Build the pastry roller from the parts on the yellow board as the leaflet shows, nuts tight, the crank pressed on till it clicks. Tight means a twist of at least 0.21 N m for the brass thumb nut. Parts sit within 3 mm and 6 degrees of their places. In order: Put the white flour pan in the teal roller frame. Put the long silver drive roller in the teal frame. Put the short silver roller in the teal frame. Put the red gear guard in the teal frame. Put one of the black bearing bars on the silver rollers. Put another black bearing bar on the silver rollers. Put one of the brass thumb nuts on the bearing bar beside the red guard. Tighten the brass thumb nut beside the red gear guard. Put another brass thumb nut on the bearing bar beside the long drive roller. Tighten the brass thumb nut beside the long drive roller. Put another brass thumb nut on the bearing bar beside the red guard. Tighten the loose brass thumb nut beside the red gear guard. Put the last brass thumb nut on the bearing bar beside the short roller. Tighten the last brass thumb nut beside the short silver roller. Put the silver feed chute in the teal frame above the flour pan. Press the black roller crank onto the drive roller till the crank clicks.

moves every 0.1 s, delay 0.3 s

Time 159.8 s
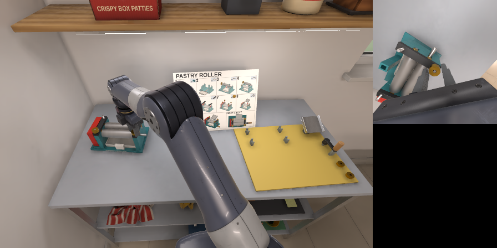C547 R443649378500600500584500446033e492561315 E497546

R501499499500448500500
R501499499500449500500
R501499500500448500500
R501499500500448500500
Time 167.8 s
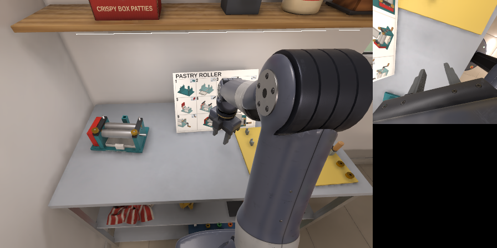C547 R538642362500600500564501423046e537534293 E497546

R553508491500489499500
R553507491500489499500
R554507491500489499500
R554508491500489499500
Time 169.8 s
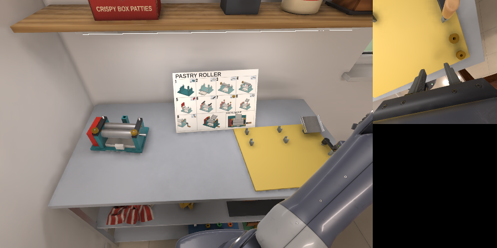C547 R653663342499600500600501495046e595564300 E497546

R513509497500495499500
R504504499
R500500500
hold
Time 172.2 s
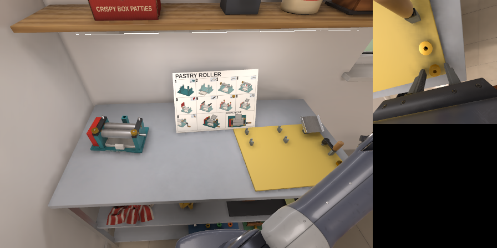C547 R668677340499600500600501508042e604579302 E497546

hold
R499499500500500500500
hold
hold
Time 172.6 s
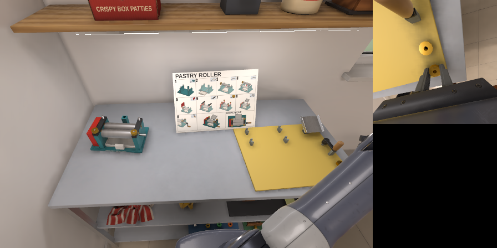C547 R668677340500600500600500508025e604578302 E497546

R500492499
R499486499
R496484498
R494486496
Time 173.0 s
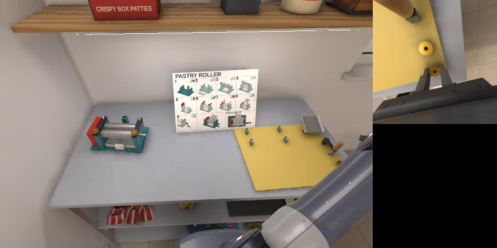C547 R668676340500600500600500508025e604578302 E497546

R495491497
hold
R499499500
hold
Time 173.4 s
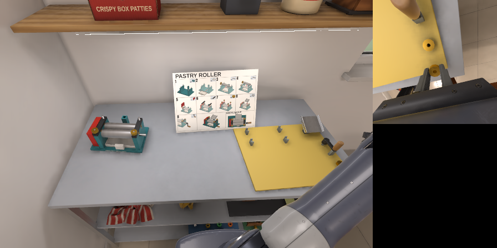C547 R667670339500600500600500508025e602574301 E497546

hold
B500507500
B500518500
B500531500
B500542500
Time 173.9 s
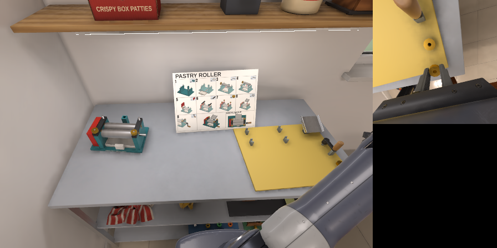C547 R666671339499600500600501508025e601574301 E497546

B500551500
B501558500
B501561500
B500563500
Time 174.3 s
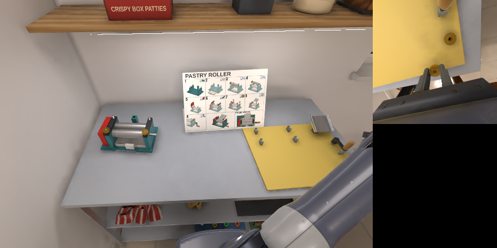C547 R666670339500600500600500508025e601573301 E497546

B500560500
B500556500
B500548500
B500539500
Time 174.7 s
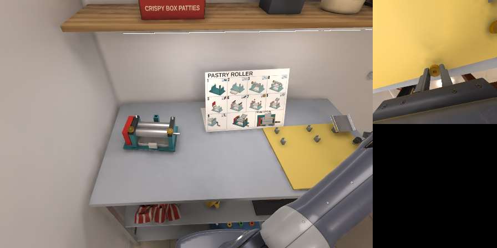C547 R667670339500600500600500508025e602574301 E497546

B500528500
B500514500
hold
hold
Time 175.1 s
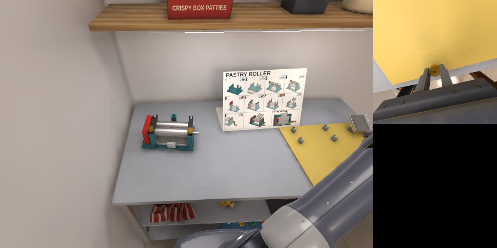C547 R667670339500600500600500508025e603573301 E497546

hold
hold
R492493502500498500500
R484488504500495500500
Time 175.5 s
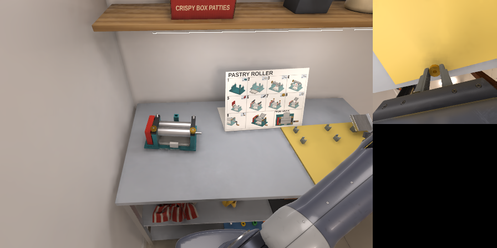C547 R667670339500600500600500508025e602574301 E497546

R471484508500493500500
R461483511500491500500
R454483514500490500500
R451485515500490500500
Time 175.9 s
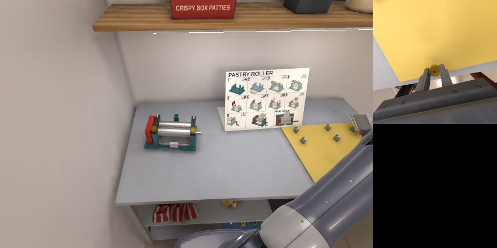C547 R662667341500600500599500513025e600570301 E497546

R450487515500489500500
R450487515500489501500
R449488515500489501500
R450489516500489500500
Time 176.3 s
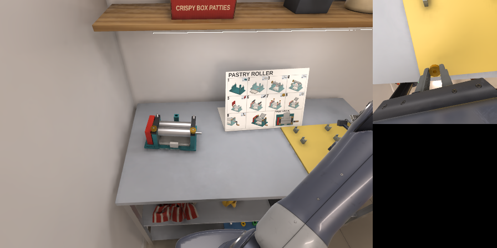C547 R640660348501600500595500530025e585556302 E497546

R450490516500489500500
R450490515500489501500
R449491515500489501500
R449491516500489500500
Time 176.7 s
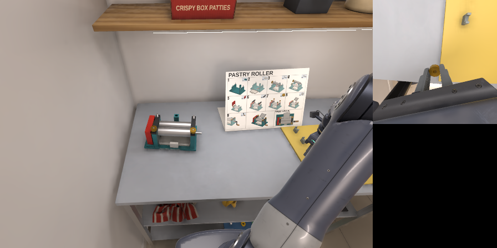C547 R618655355501600500589500546025e572548303 E497546

R450491515500488500500
R450491515500488501500
R451492515500489501500
R450493516500489501500
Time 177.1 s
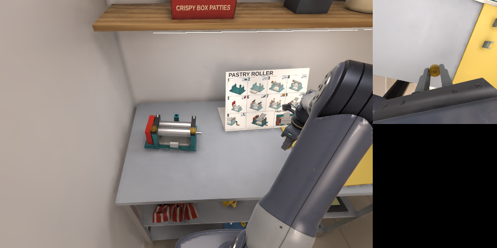C547 R596652362501600500579500561025e560543304 E497546

R449493515500488500500
R450493515500488500500
R450492515500488501500
R450492516501488501500
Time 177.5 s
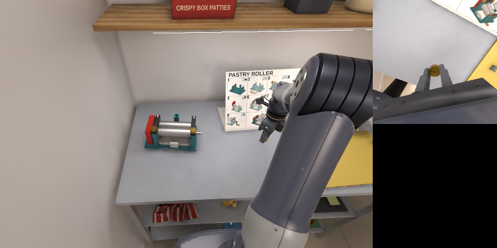C547 R577649369500600499569500572025e553541305 E497546

R450493515501488501500
R450494516500488500500
R450494516500489500500
R450495515500489501500
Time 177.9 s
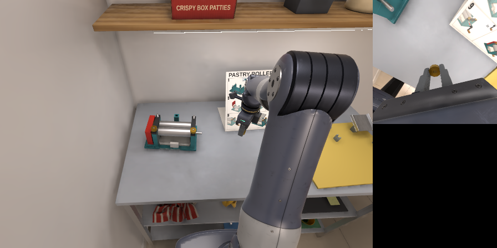C547 R552646377500600500553500585025e541541307 E497546

R450495515500489501500
R451495515500489500500
R450495515500488500500
R450495515500488501500
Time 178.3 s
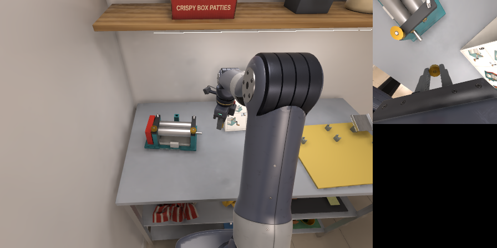C547 R530643384501600499538500593025e532543311 E497546

R450495515500489501500
R451496515501489501500
R450497515501489501500
R451497515500490500500
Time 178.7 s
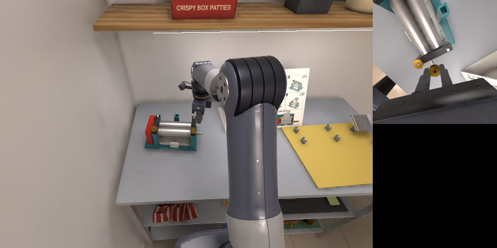C547 R508642391501600499521501598025e523548316 E497546

R450498515500489500500
R451499515501489501500
R453501515501490501500
R456503513500490500500
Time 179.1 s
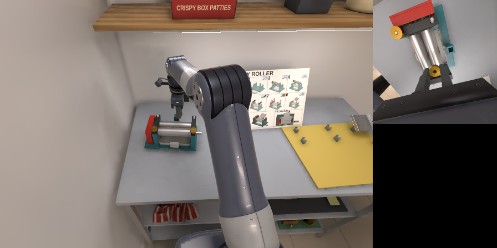C547 R485641399501600499504501600025e512557323 E497546

R467506510500492500500
R480506506500494501500
R493503502
R498501500501499500500
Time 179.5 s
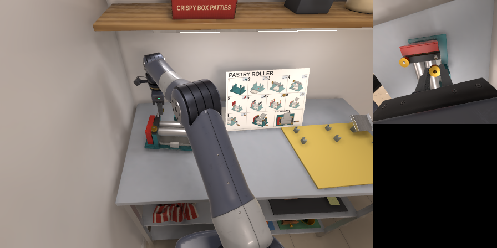C547 R467643405501600499489501599025e502570329 E497546

R501499499
hold
R502499499
R503502499
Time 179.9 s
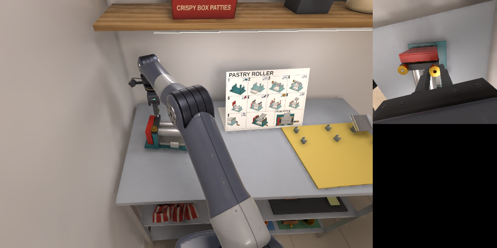C547 R464644405501600500487500599025e500572330 E497546

R504504499500499501500
R503505499
R502506499
R501507499
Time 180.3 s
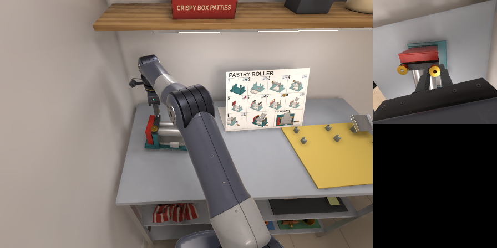C547 R465645405501600500486500599025e501572330 E497546

R501506499
R501505499
R501504499500504500500
R501502499500523500500
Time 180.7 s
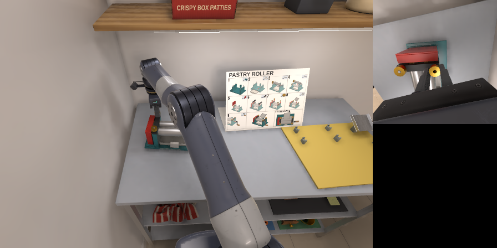C547 R465648405500600500486500599025e501572330 E497546

R502501499500544500500
R502501499500553500500
R502501499500555500500
R502501499500556500500
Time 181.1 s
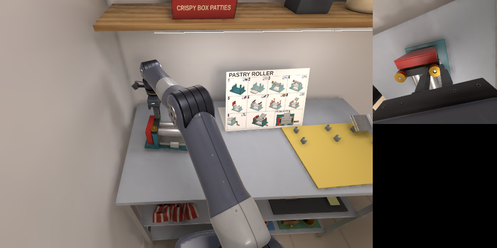C547 R465649406500600500520500598025e501573331 E497546

R502501499500556500500
R502501499499555500500
R502501499499555500500
R502501499500556500500
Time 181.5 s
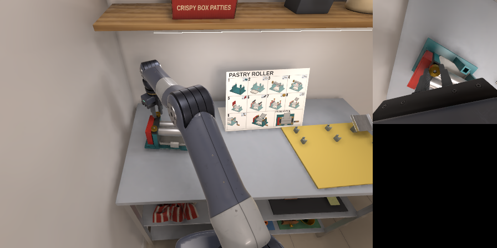C547 R465649406500600500586500552025e501573331 E497546

R502501499500556500500
R502501499500555501500
R502501499500555501500
R502501499500556500500
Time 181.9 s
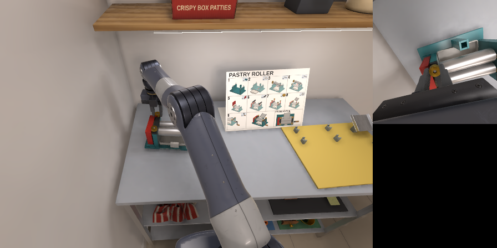C547 R465649406500600500598500481025e501573331 E497546

R502501499500555500500
R502500499500555501500
R502500499500556501500
R502500499500555500500
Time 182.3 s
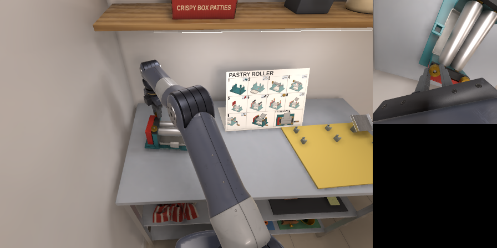C547 R465649405500600500544500410025e501573331 E497546

R502500499500556500500
R502500499500555500500
R502500499500551500500
R502500499500532500500
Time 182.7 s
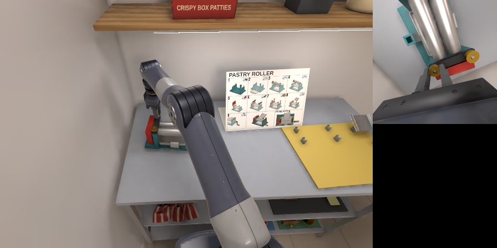C547 R465649405500600500462500407025e501573331 E497546

R502500499500512500500
hold
hold
R502500499500500500510
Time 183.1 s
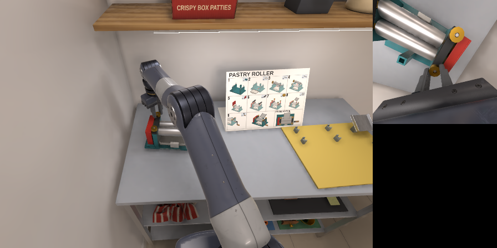C547 R465649405500600500423500436025e501573331 E497546

R502500499500500500508
hold
hold
R500499499500496500500
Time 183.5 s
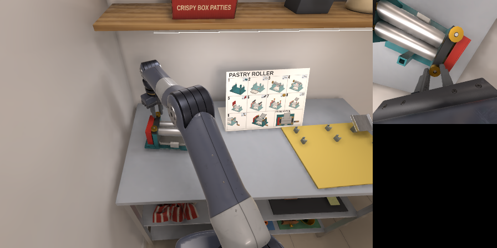C547 R465650405501600500423500436033e501573331 E497546

R500499499500478500500
R501499499500459501500
R501499499500451501500
R501499500501449500500
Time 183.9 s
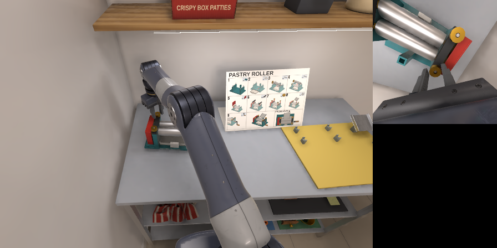C547 R465650405501600499433500426033e501573331 E497546

R501499499501448500500
R501498499500448500500
R501499499500449500500
R501500499500448500500
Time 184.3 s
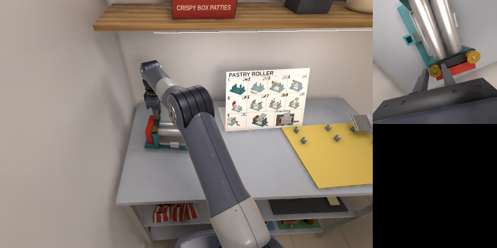C547 R465650406500600500493500400033e501573331 E497546

R501499499500449500500
R501498499500449500500
R501499499500448500500
R501499499500448500500
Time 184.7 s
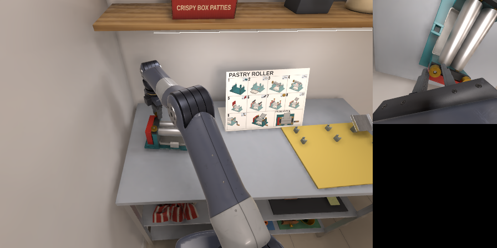C547 R465650405500600500572500431033e501573331 E497546

R501499499500449500500
R501499499500449500500
R501499499500448500500
R501499499501448500500
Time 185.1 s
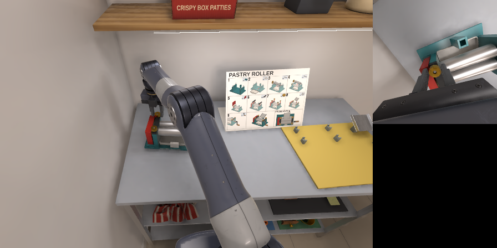C547 R465650405500600499600500503033e501573331 E497546

R501499499501449500500
R501499499500449500500
R501499499500448500500
R502499499500447500500
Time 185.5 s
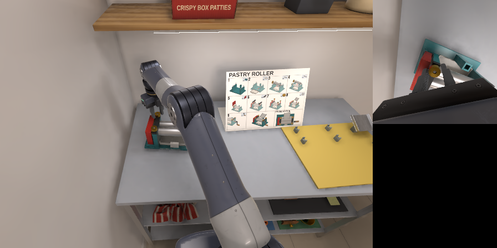C547 R465650406500600500569500573033e501573331 E497546

R502498499500449500500
R501499499500449500500
R501499499500449500500
R501499499500449500500
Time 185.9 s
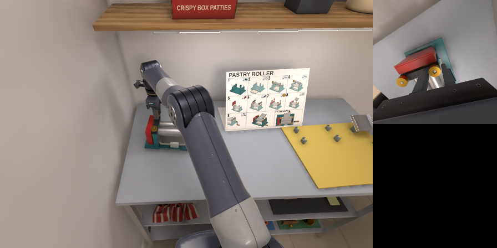C547 R465650405500600500497500600033e501573331 E497546

R501499499501448500500
R501499499501448500500
R501499499500448500500
R501499499500452500500
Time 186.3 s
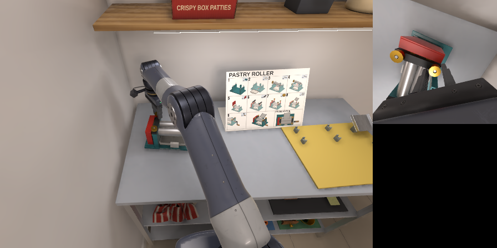C547 R465650405500600500427501569033e501573331 E497546

R501499499500470500500
hold
hold
R501499499500500501467
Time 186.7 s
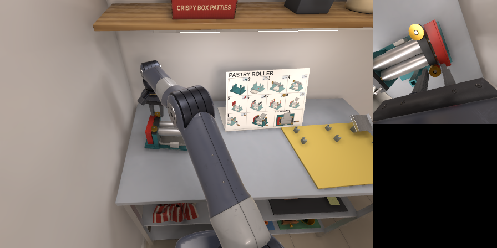C547 R465650405501600500401501510033e501573331 E497546

hold
hold
hold
R502499499500504500500
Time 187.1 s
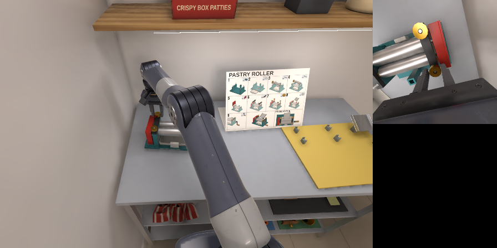C547 R465650405500600500400500509026e501573331 E497546

R502499499500523500500
R502499499500544500500
R502499499500553499500
R502499499500555500500
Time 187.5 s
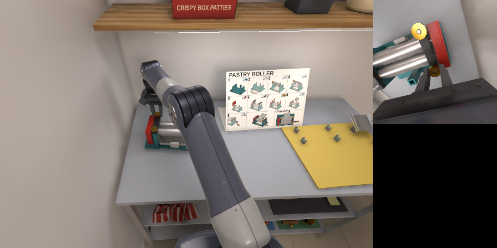C547 R465650405500600500403500524025e501573331 E497546

R502499499500555500500
R502499499499556500500
R502499499499555500500
R502499499500555500500
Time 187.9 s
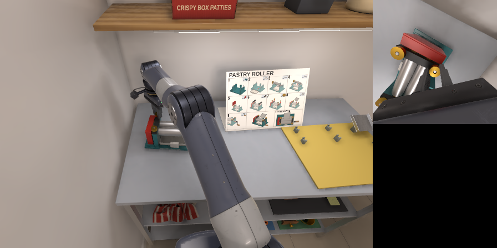C547 R465650405500600500451500587025e501573331 E497546

R502499499500556500500
R502498499499556500500
R502498499499555500500
R502498499500555500500
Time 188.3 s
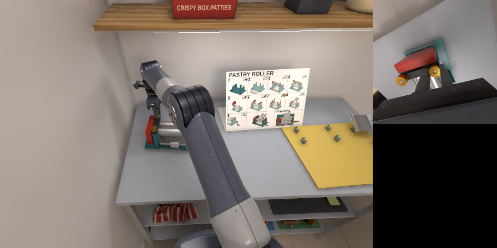C547 R465650405500600500532500595025e501573331 E497546

R502498499500556501500
R502498499500556501500
R502498499499555501500
R502498499499556501500
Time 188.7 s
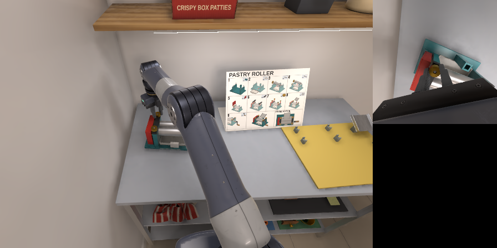C547 R465650405500600500592500540025e501573330 E497546

R502498499500556501500
R502498499500555500500
R502498499500555500500
R502498499500556500500
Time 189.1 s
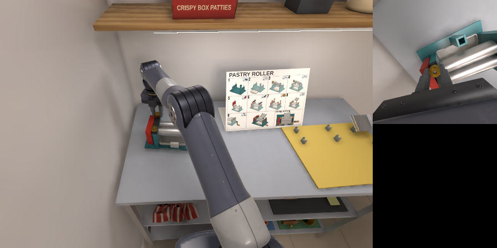C547 R465650405500600500591499459025e501573331 E497546

R502498499500556500500
R502498499500555501500
R502498499500555501500
R502498499500555500500
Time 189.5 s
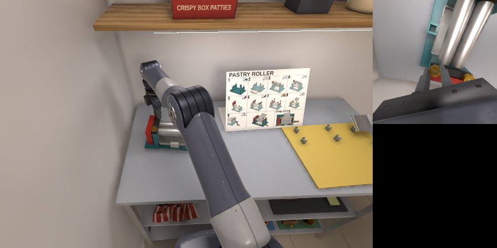C547 R465650405501600500530499405025e501573331 E497546

R502498499500555500500
R502498499500552500500
R502498499500532500500
R502498499500511500500
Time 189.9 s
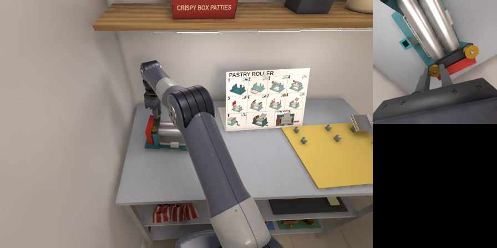C547 R465650405500600500459500409025e501573331 E497546

R502498499500502500500
hold
R502498499500500500510
R502498499500500500508
